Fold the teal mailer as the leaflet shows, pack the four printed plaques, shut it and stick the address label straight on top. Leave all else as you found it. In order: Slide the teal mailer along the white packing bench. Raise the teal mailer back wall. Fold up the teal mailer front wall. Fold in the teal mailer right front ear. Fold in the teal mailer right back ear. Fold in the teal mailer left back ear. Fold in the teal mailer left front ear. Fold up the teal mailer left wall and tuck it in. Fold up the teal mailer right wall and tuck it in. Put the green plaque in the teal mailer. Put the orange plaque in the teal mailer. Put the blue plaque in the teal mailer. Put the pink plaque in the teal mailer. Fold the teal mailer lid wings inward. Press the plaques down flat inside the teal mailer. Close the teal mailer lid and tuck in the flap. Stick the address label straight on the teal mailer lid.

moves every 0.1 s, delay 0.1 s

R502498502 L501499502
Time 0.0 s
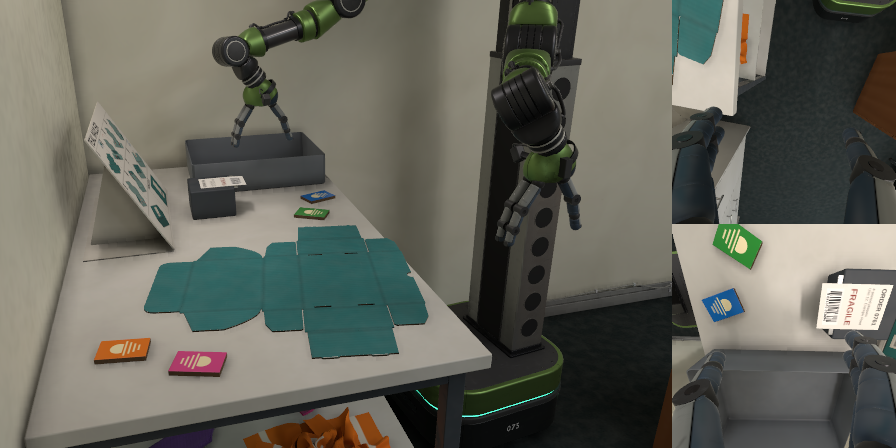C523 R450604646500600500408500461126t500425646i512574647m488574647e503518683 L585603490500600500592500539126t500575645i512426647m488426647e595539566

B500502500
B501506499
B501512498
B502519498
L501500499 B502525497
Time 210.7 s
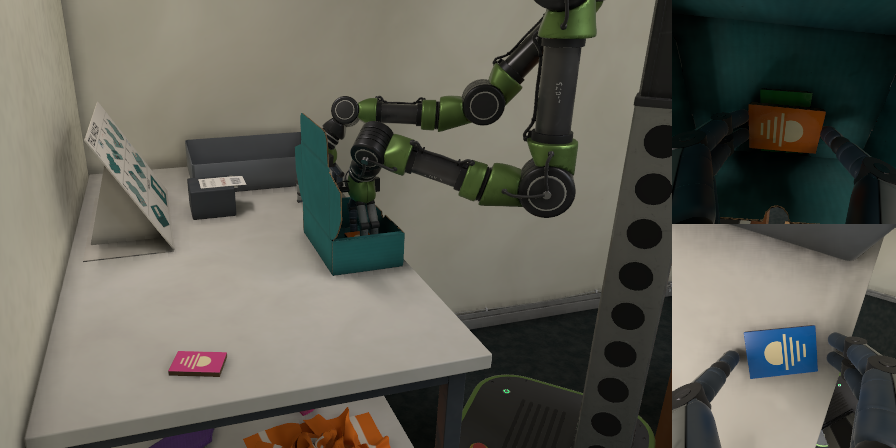C523 R486642649493598520581494558098t500440646i512555647m488555647e590577635 L512639568501600499472502596079t500550645i512453647m488453647e599597528

R501498503486500494500t500502500 L502464498t500507500i500492500m500492500
R501501502486500494500t500503500 L505454491500499500500i500492500m500492500
R500503502487500495500 L508453480500497500500
R501504501491500497500 L513462463499493500500
R501503501t500501500 L518475446499488499500
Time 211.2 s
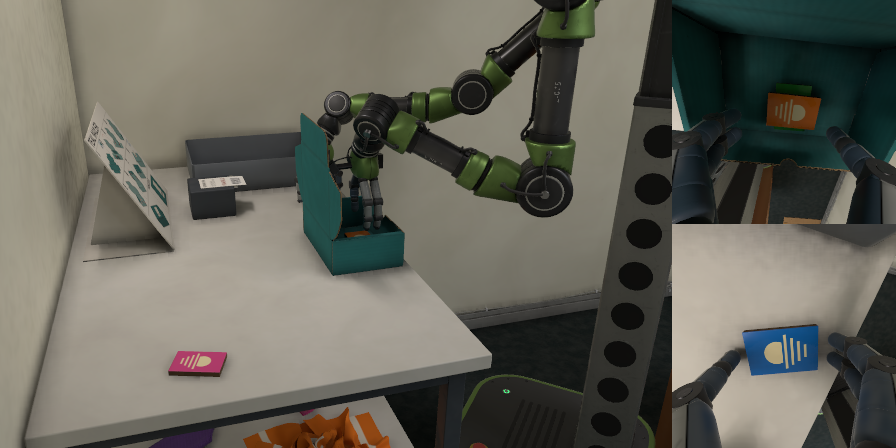C523 R486643650500600502581498559096t500443646i512555647m488555647e584571640 L514622562500600499468501595094t500556645i512445647m488445647e599597528

L522487433499483499500
L522494426499479499500
L521498423498475500500
L517500422498473500500
Rt500501500 L512501421498472500500
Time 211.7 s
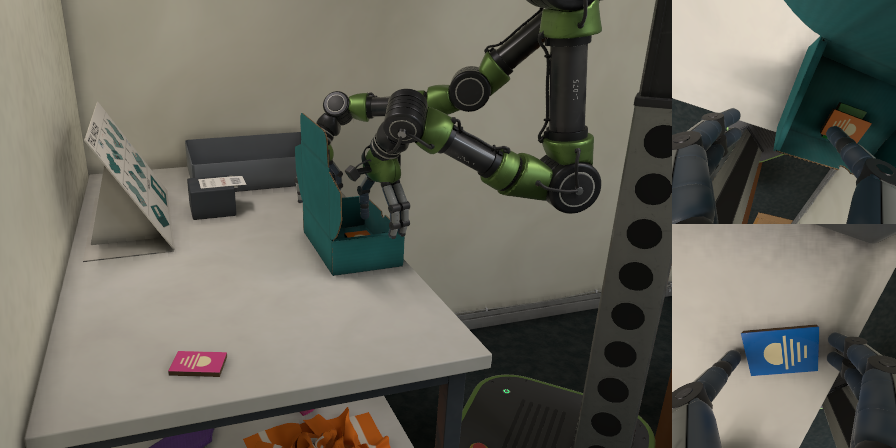C523 R487643650501600500581499559096t500443646i512556647m488555647e583571641 L522619531501600499441502581094t500557645i512445647m488445647e610596533

L504501420499472499500
R501501500 L492502421499473499500
L477504424499476500500
L462505429499480500500
L449506434499483500500
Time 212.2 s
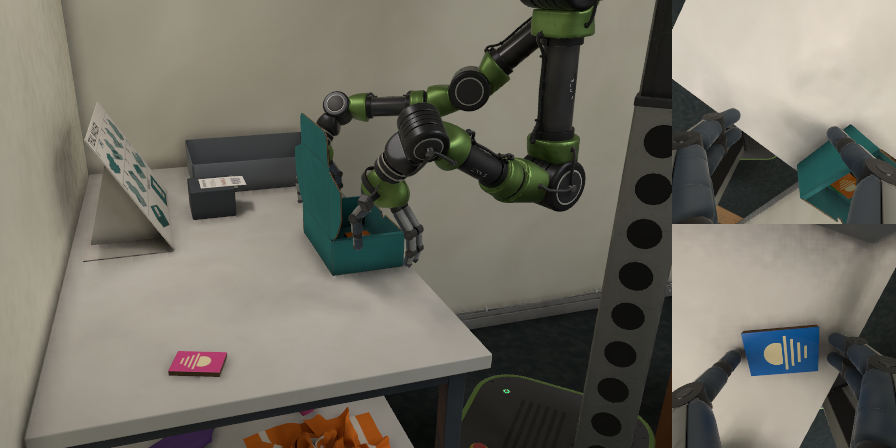C523 R486643649501600500581499559095t500443646i512556647m488556647e583570641 L517620498502600500415502553094t500557645i512445647m488445647e598597532

L440507441499484500500
L433507447499485501500
Ri500499500 L429507452499485501500
L426506455499485501500
L425508456499485501500
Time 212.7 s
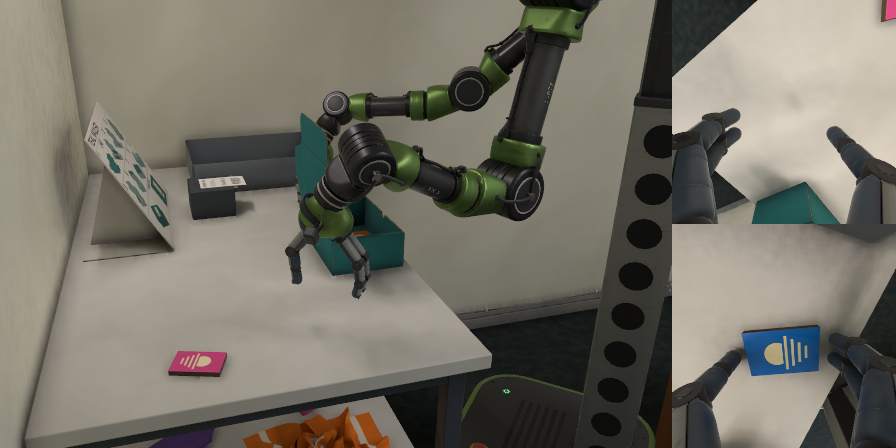C523 R486643649501600500581499559095t500444646i512556647m488556647e583571641 L488623476503600501406502533094t500557645i512445647m488445647e572594515

L425510458499485501500
L425513461498486502500
L425515464498486502500
Rm500499500 L429516468499486502500
L438515472499488502500
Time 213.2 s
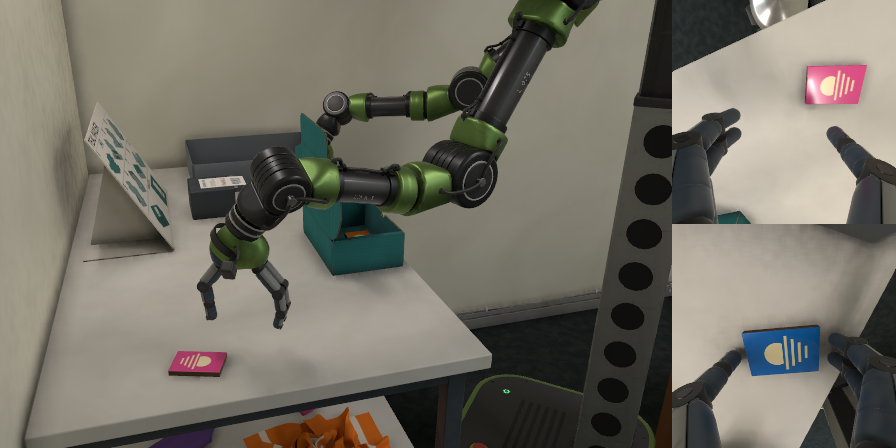C523 R486643649501600500581499559095t500444646i512556647m488556647e583571641 L456629459502600501401502512094t500557645i512445647m488445647e546579501

Ri500499500 L455511480499491502500
L475505490
L490501497
hold
Rm500499500
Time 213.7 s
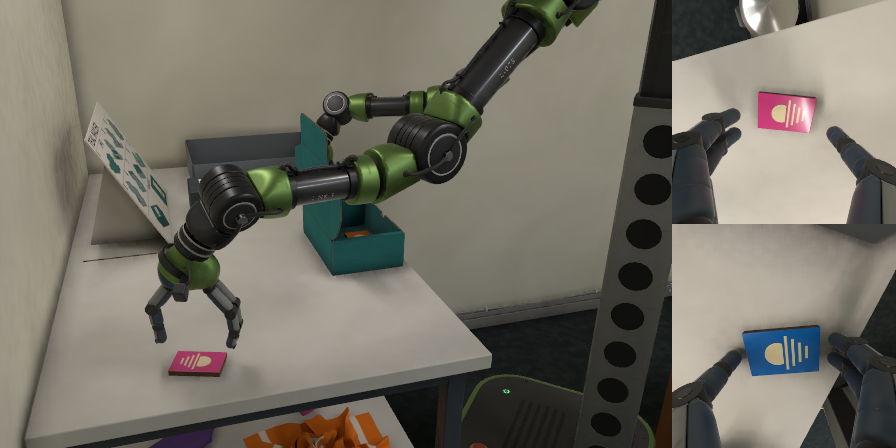C523 R486643649501600500581499559095t500444646i512555646m488556647e584571641 L444632454501600500400501504094t500557645i512445647m488445647e536570496

hold
Rt500504500i500495500m500495500 L501500500
Rt500505500 L501506500
Ri500494500m500494500 L501513500500501500500
Rt500505500i500494500m500494500 L501519500
Rt500506500i500494500m500494500 L502521500
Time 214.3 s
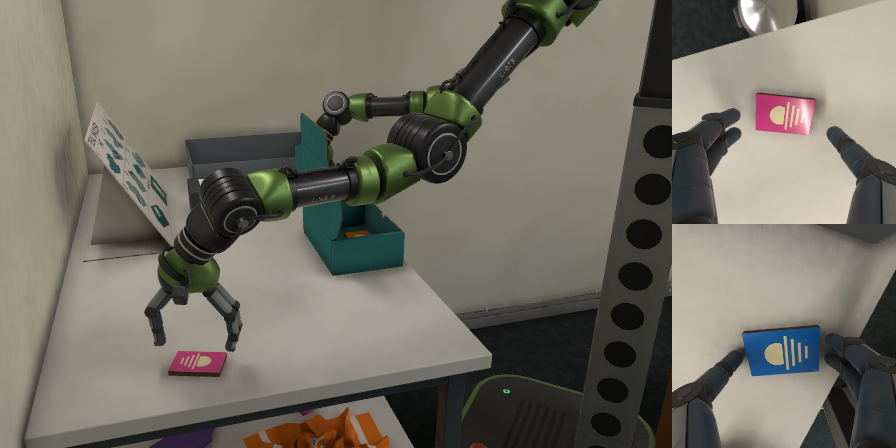C523 R486643649501600500581499559088t500447645i512551646m488551646e583571641 L444635454501600500400501505094t500557645i512445647m488445647e536569496

Ri500494500m500494500 L502520500
Rt500506500i500494500m500494500 L502515500
Rt500506500i500494500m500494500 L501509501
Rt500501500i500499500m500494500 L501505501
Rt500504501i500497501m500497501
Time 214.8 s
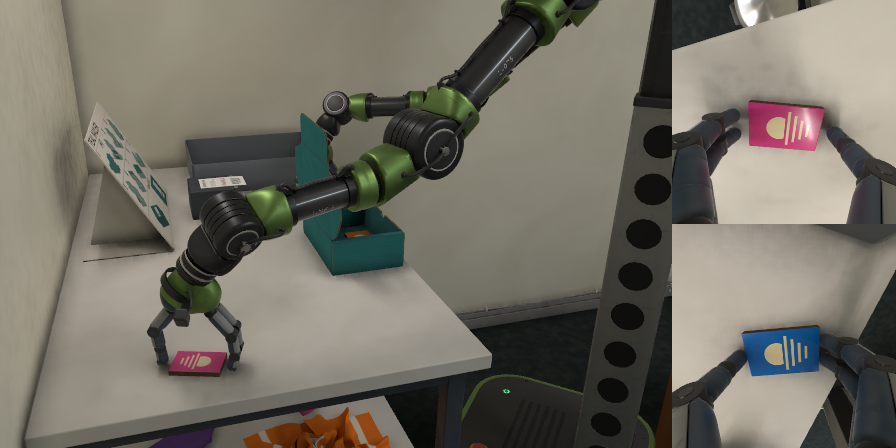C523 R486643649501600500581499559077t500451645i512545646m488545646e583571641 L444643453501600500400501505095t500557645i512445647m488445647e534567495

R502500500t500507500i500495500m500495500
R502497500t500512500i500492500m500493500 L502501501500501500500
R502493500t500511500
R501488500t500511500i500492500m500492500
R501484500 Lm500501499
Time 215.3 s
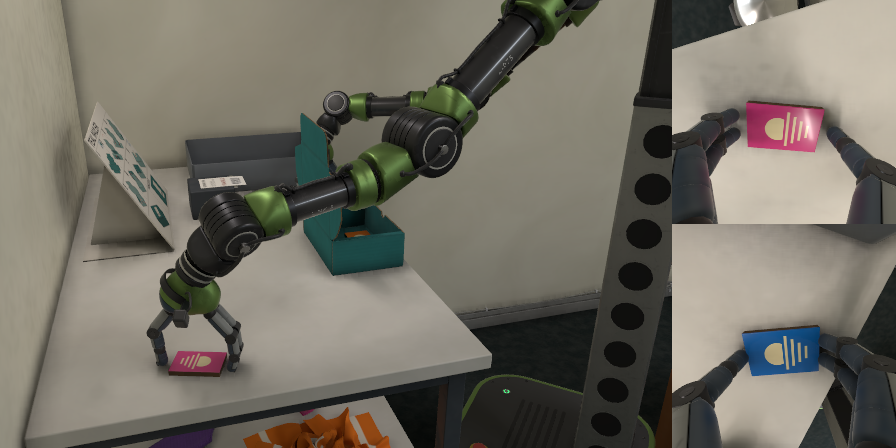C523 R487642650501600501581499559076t500452645i512545646m488545646e584571641 L444643453501600500400501505095t500557645i512444647m488444647e534567495

R501482500
R501482500 Li500501500
hold
R501493500 Lm500499501
Lt500500501
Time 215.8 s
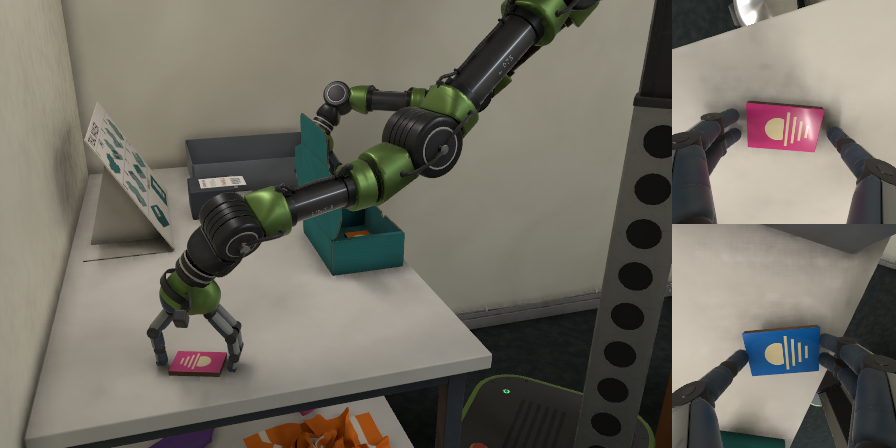C523 R486636650501600501581499559076t500452645i512545646m488545646e585572640 L444643453501600500400501505095t500557645i512444647m488445646e534567495

Li500501500
L502501501500500500500
hold
Lm500501500
R502498499500499500500 Lt500499500i500502500m500502500
R504491489500494500500 Lt500495500i500505500m500505500
R507482477500488500500 Lt500491501i500508501m500507501
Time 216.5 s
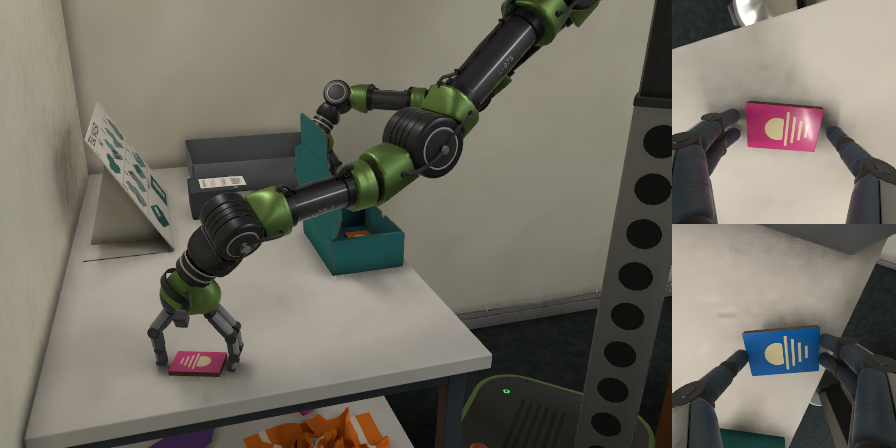C523 R487635649501600501580499559076t500452645i512545646m488545646e585572640 L444643453500600500400500505094t500556646i512445647m488444647e534567495

R511475462500481500500 Lt500491501i500508501m500508501
R515472452500476500500 Lt500491500i500507500m500507500
R518474443500472500500 Lt500492500i500506500m500507500
R520476440500471499500 Lt500492499i500506500m500507500
R521481438500471499500 Lt500491499i500508500m500507500
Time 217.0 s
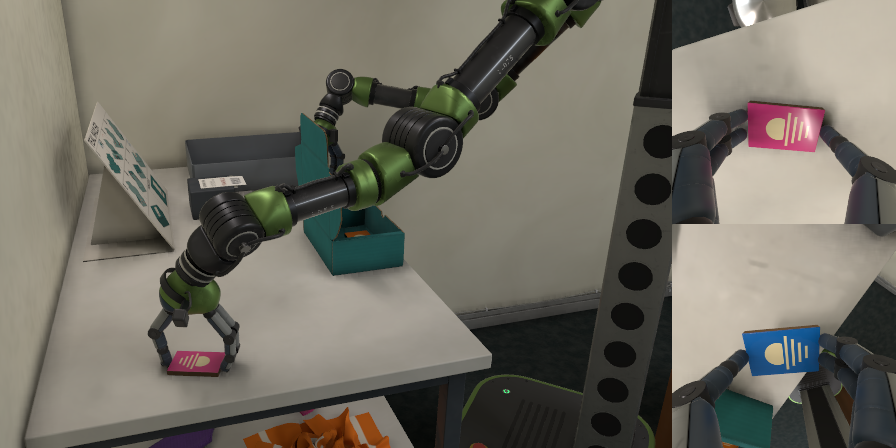C523 R491625631500600501558499581075t500452645i512545646m488545646e588576633 L443643453500600500400500505078t500548646i512453647m488452647e534567495

R522485437500471499500 Li500509499
R523490436500471499500 Lt500492500i500510500m500508500
R524494436500471499500 L503501501t500491500m500509500
R525497436499471499500 L503500501
R525498436499472500500 L503498501
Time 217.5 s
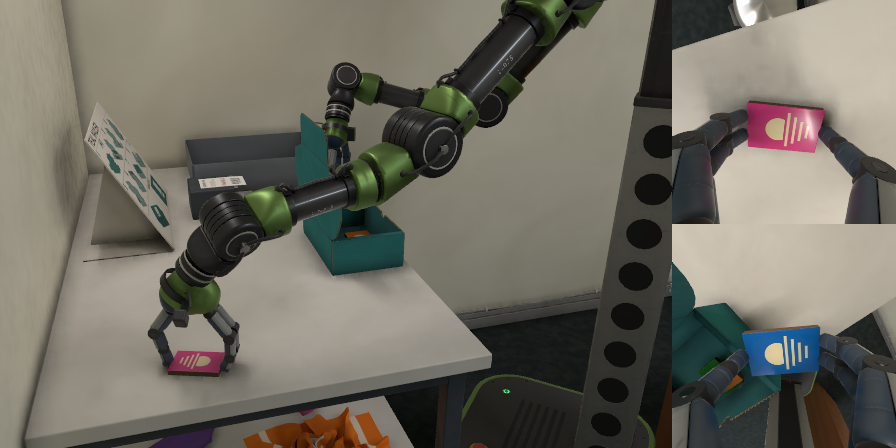C523 R500620603500600502518498598075t500452645i512545646m488545646e589577622 L444643453501600500400501505075t500547645i512454647m488454647e534567495

R525498436499472500500 L502494501
R524500437500473500500 L503489501
R521506443500476500500 L505482502
R518514451500481500500 L509476505500501500500
R513526465500488499500 L520471511500502500500
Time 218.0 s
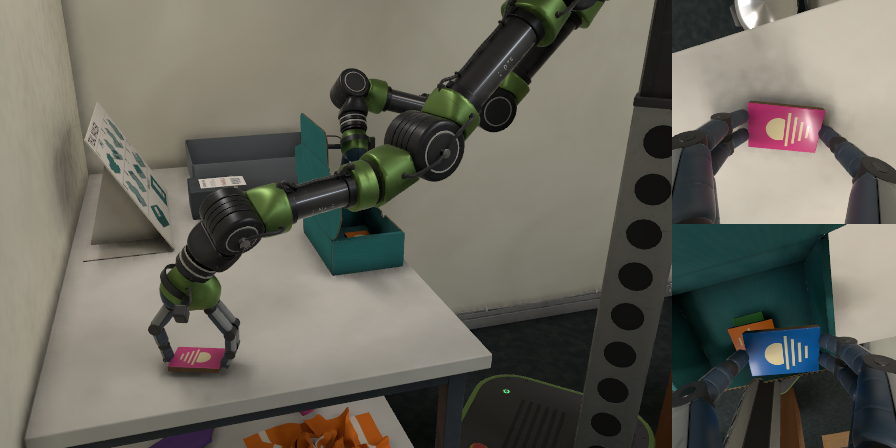C523 R510621576499600502479497598075t500452645i512545646m488545646e590577612 L444639454501600500400501506075t500547646i512455647m488454647e537570496

R508533479 L533469517500503500500
R504535490 L547472524500504499500
R502530497 L556475529500505499500
R502522500499500501500 L561481532500505499500
R501515501 L563486533500505499500
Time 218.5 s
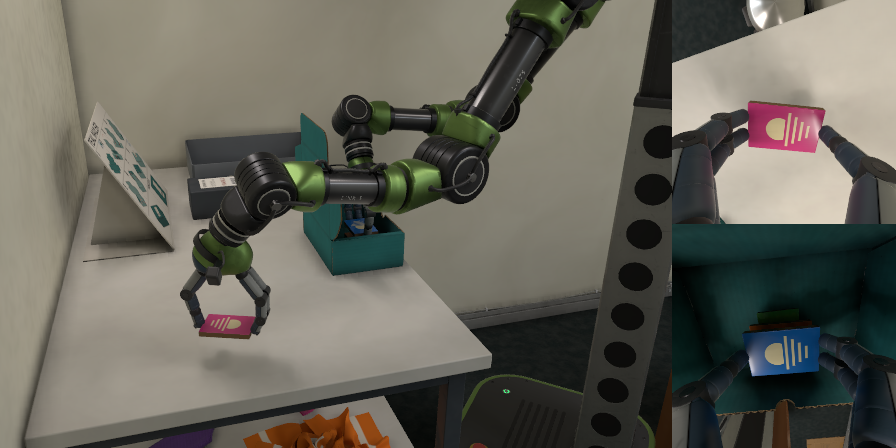C523 R512635569500600502471498596075t500452645i512545646m488545646e590576609 L461628462501600499401501511075t500547646i512455647m488454647e554585506

L564489534501506499500
R501503500 L564489534501506498500
R501500500 L564489534501506498500
L563490533500505498500
L556491529500505499500
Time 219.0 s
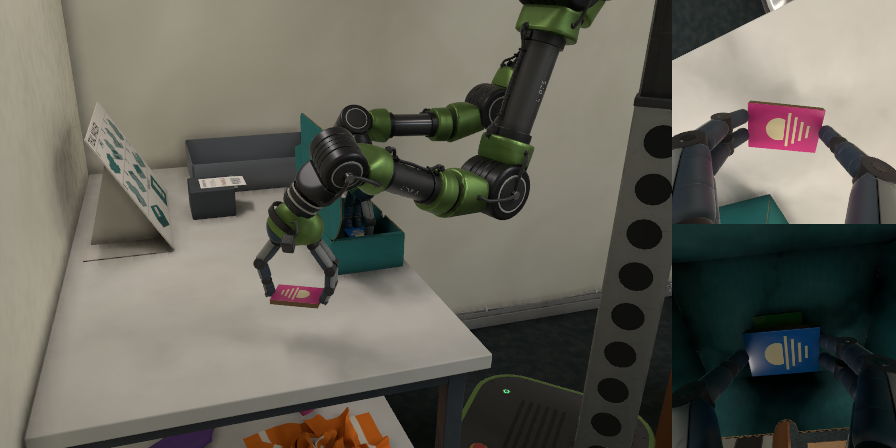C523 R512638569499600502471498596075t500453645i512545646m488545646e590576609 L488623476502600499402502519075t500547646i512455647m488454647e576595518

L546493524501504499500
L530495516
hold
hold
hold
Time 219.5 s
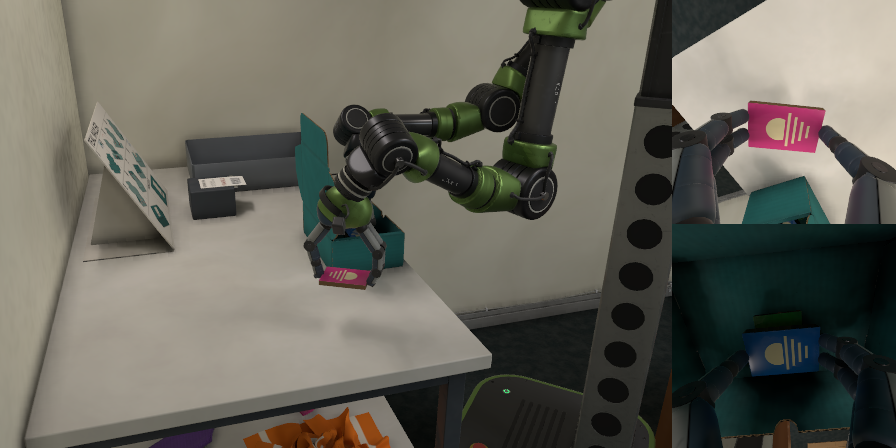C523 R512638569499600502471498596075t500453645i512545646m488545646e590576609 L503620484502600499403502523075t500547646i512455647m488454647e586597524

hold
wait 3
L502499500
hold
hold
L502498501
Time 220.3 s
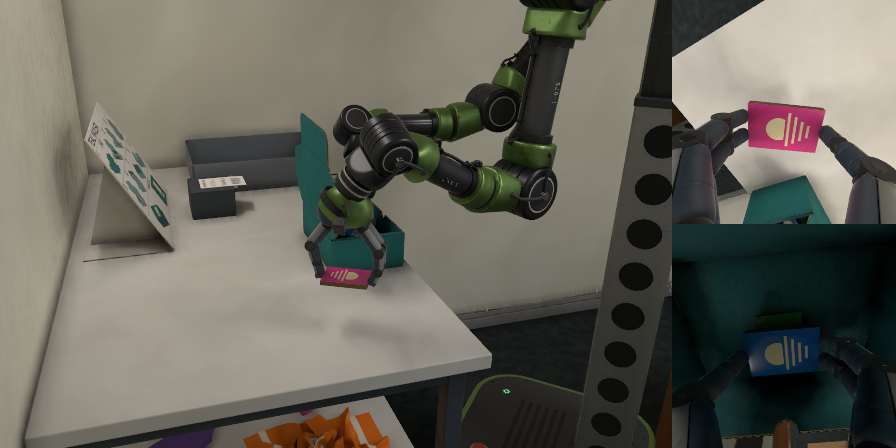C523 R512638569499600502471498596075t500453645i512545646m488545646e590576609 L503621484503600500403503523075t500547646i512455647m488454647e586597524

hold
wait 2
Rt500505500i500496500m500496500 L505499503500501500500
Rt500500501i500500501m500500501 L510499506500502500500
R501494500t500498500i500501500m500501500 L515499510500503500500
R502486501t500497500i500503500m500503500 L518498512500504500500
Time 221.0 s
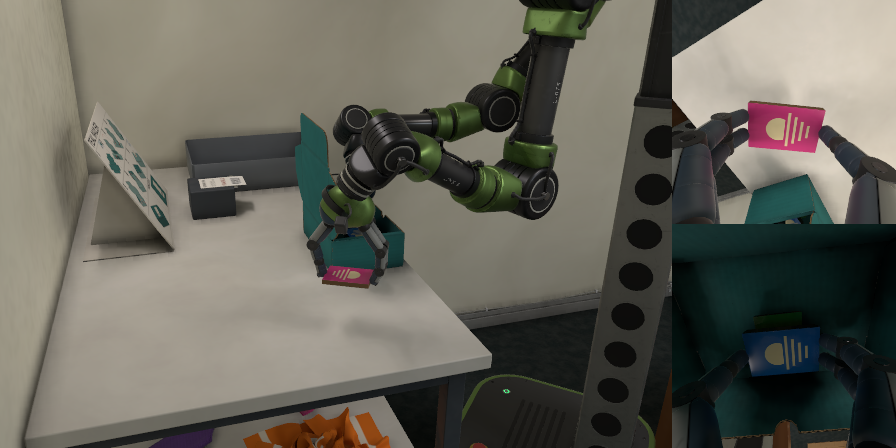C523 R512638569499600502471498596078t500451646i512546647m488546647e590576609 L505621485503600500403503524075t500547646i512455647m488454647e588597525

R502471503t500497500i500504500m500504500 L519498513500504500500
R502458507t500496500i500505500m500505500 L520498514500505500500
R503453519500497500500 L521498518500507500500
R505456534500494501500t500499500 L523497523500511500500
R507467551499490505500 L526497531500516500500
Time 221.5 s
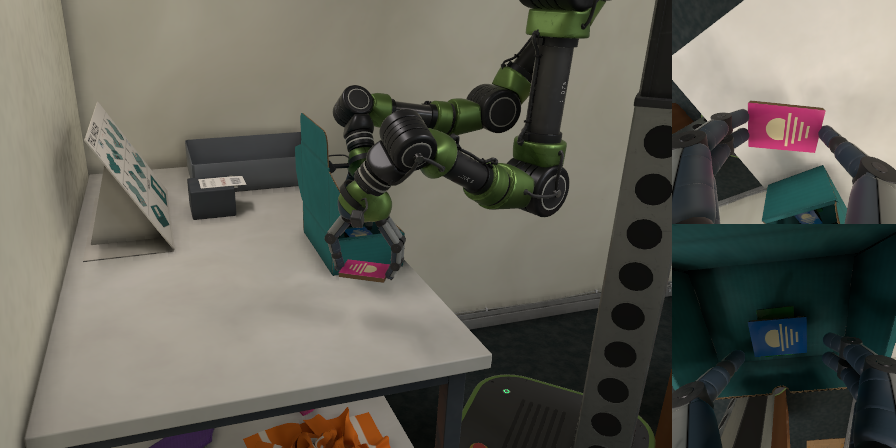C523 R512623572499600502470498595087t500447646i512551647m488551647e591577612 L513620491502600499405503532075t500547646i512455647m488454647e596597530

R510477562498489510500 L528497538500520500500i500508499m500506499
R514486565497489517500 L526497544500523500500
R517492561498489524500 L522497548500524500500
R520497551502486527500 L516498551500523500500
R522501541508482528500 L509499552501522500500
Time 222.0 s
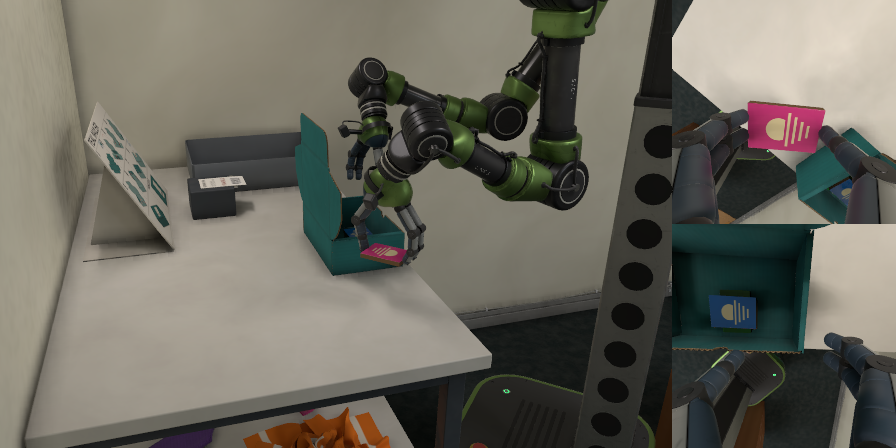C523 R516615598476597497456492589088t500447646i512551647m488551647e606588623 L523619509502600498420503560075t500547646i512455646m488454646e608596536

R522503535516477528500 L502499553501521500500
R522504532524471528500 L497499553501520500500
R522504532532465526500 L493499554501519500500
R522504531538461523500 L491499553501518500500
R519503526538463515500 L491499545501515500500
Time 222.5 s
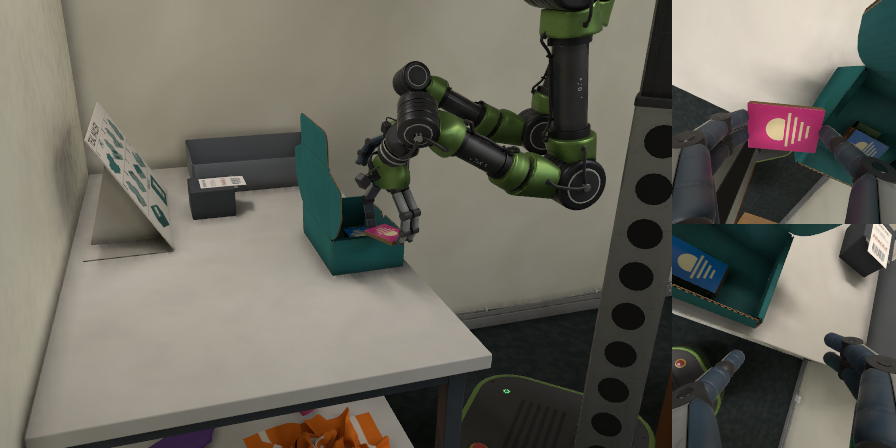C523 R525616613439579505437447557088t500447646i512552647m488551647e630596625 L523619531501600497441503581075t500547646i512455646m488454646e611596532

R516502521535467508500 L492500536501512500500
R512502517531472503500 L492500529501510500500
R512502517531472500500 L492500529501509500500
R513502521536468495500 L490500536501510500500
R517502526543463489500 L488501545501512500500
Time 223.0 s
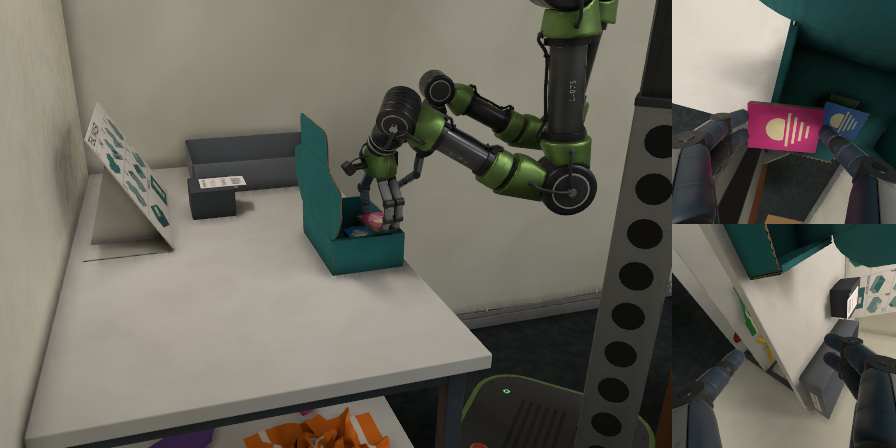C523 R530617622428568509431428490088t500447646i512552647m488551647e640597625 L519619547501600497457503590075t500547646i512455646m488454646e604597529

R519502530543463483500 L486506550502512501500
R519502532538466479500 L486512549502511501500
R519502532530472476500 L489522538
R519502532522477476500 L492529526501504500500
R519502532514481476500 L495532514
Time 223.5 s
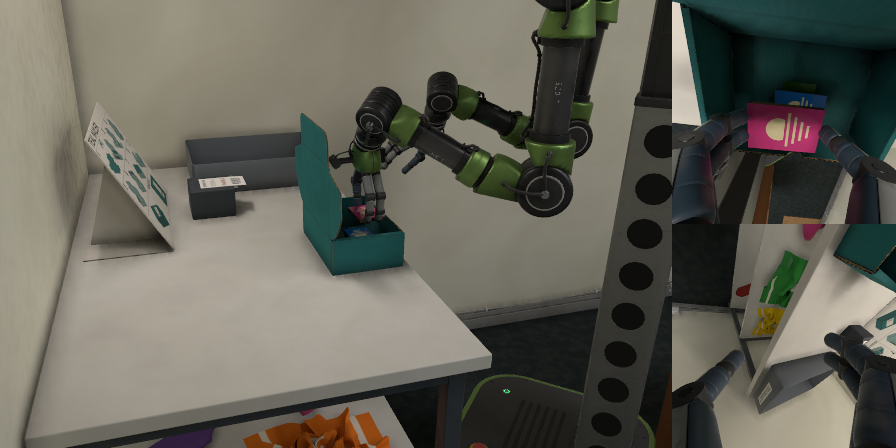C523 R538618635442580515440470426088t500447646i512552647m488551647e641597625 L513624566501600498471502596075t500547646i512455646m488454646e597597529

R518502532508484478500 L498529506
R516502529503487481500 L500522502
R514501524500489485500 L501515500
R509500515498493490500
R505500507
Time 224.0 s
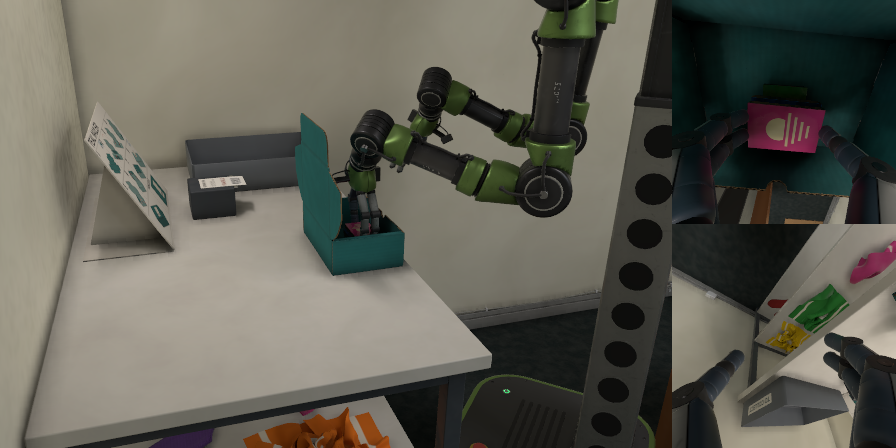C523 R546620648465593511453493412088t500447646i512552647m488551647e638597626 L512635569501600498472502596075t500547646i512455646m488454646e598597528

hold
hold
hold
L501500500
hold
L501501500
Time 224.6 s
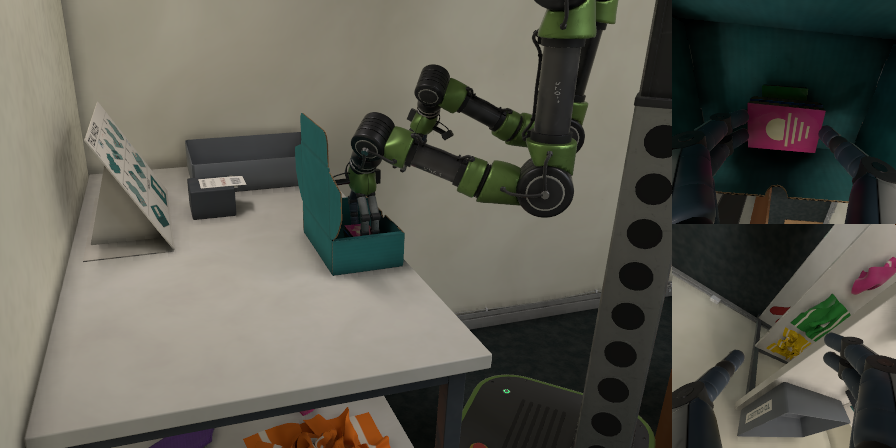C523 R546620649467594510454493411088t500447646i512552647m488551647e638597626 L512635569501600499472502596075t500547646i512455646m488454646e598597528

R500499499
hold
hold
R501500500
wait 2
Rt500508500i500492500m500492500 Lt500495500i500504500m500503500
Rt500512500i500489500m500489500 Lt500499500i500500501m500500501
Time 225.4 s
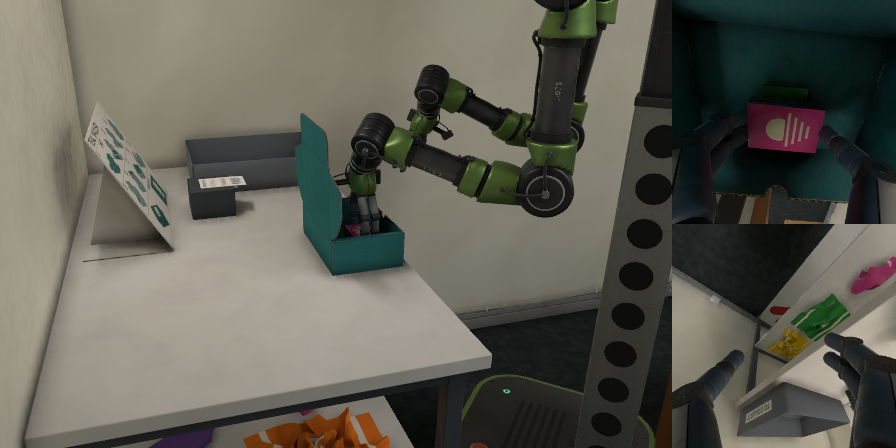C523 R546620648467594510454493411084t500449646i512550647m488550647e637597626 L512636569501600499472501596076t500547646i512454646m488454646e598597528

Rt500511500i500489500m500489500 Lt500502500i500499500m500499500
Rt500512500i500488500m500488500 Lt500503500i500498500m500498500
Rt500512500i500488500m500488500 Lt500504500i500497500m500496500
Rt500512500i500488500m500488500 Lt500504500i500495500m500495500
Rt500512500i500488500m500488500
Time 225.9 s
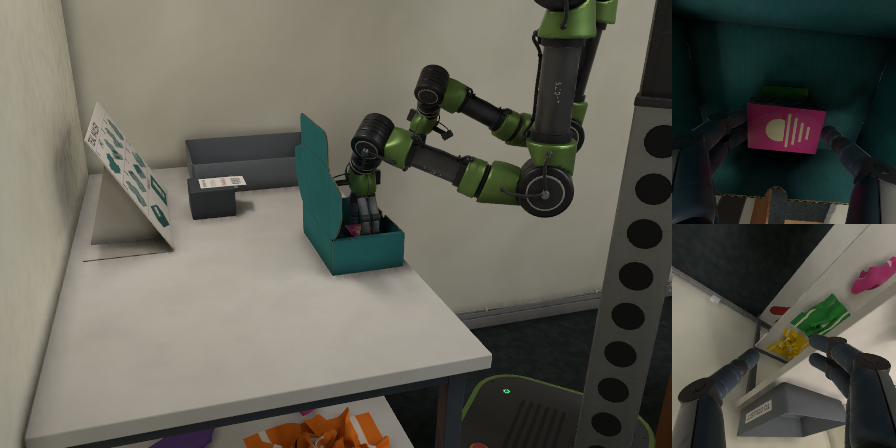C523 R546620648467594510454493411046t500468646i512532647m488531647e637597626 L512636568501600498472502596084t500551645i512450647m488450647e598597528

Rt500504499i500497499m500497499
Rt500503500i500497500m500497500
Rt500502500i500498500m500498500
Rt500506499i500495499m500495499
Rt500501500i500499500m500499500
Rt500504499i500497499m500497499
Rt500499500i500500501m500500501 L500498500
L501495500
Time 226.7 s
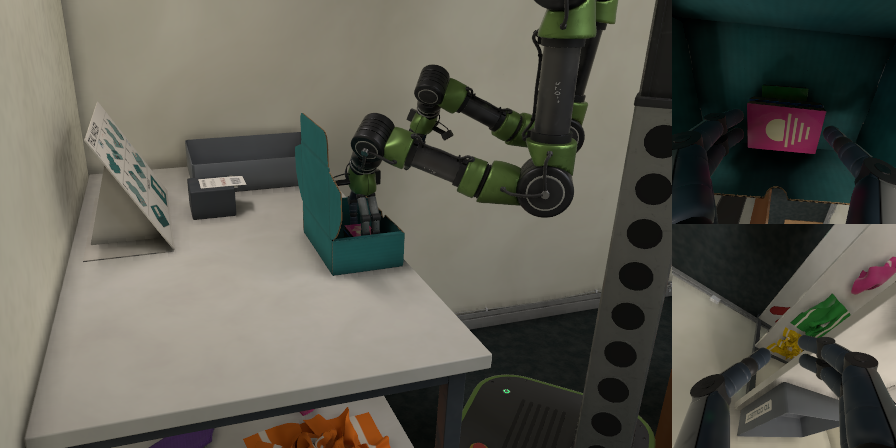C523 R546620648467594510454493411028t500478645i512523646m488523646e637597626 L512636569501600498472502596088t500553645i512448647m488448647e598597528

Rt500498501 L502491500
L504485500
L508480502
L510479503
L513481504
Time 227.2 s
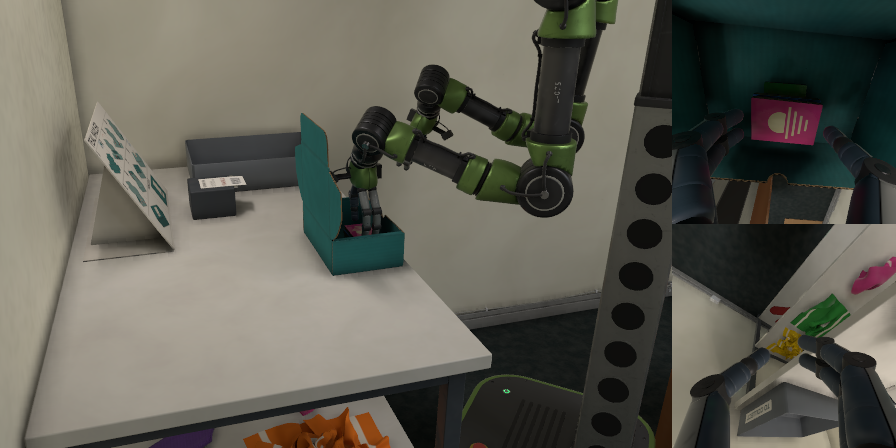C523 R546620648467594510454493411031t500476646i512524647m488523647e637597626 L514630569500600499472502596088t500553645i512448647m488448647e598597528

L511486503
hold
hold
hold
hold
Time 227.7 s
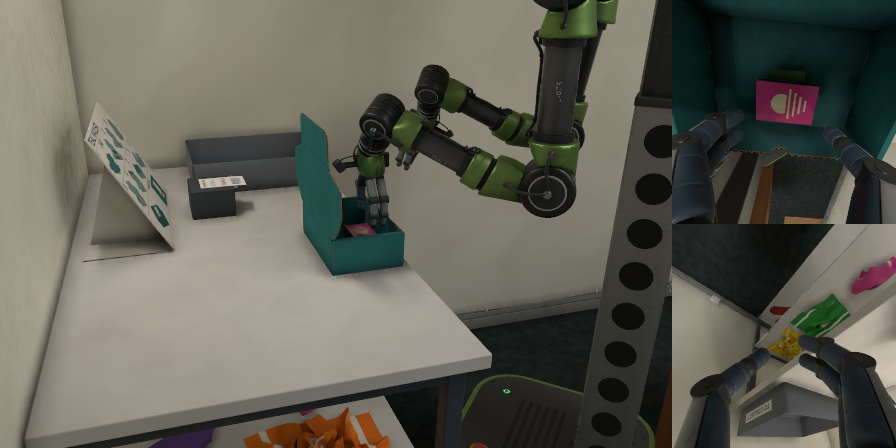C523 R546620648467594510454493411031t500476646i512524647m488523647e637597626 L517626570501600498472502596088t500553645i512448647m488448647e599597528

R501498500 L501498500
R501493500e500494500 L501493500e501494500
R501486500e500486500 L501486500e501486500
R501478500e500478500 L501478500e501478500
R501471500e499474500 L501472500e500474500
R501467500e498473500 L501467500e499473500
